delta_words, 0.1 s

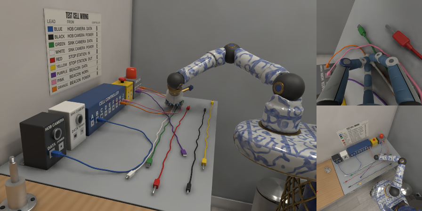R 113 414 1290, 8 67 74, -7 74 -66, 2, tips 0 -5 142, 11 1 144, -10 1 144. Base. Camera 433, 2 32 95, 100 -7 0

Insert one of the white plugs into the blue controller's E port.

R up 10 open 27t500520485i466485470m533486471 B500500500
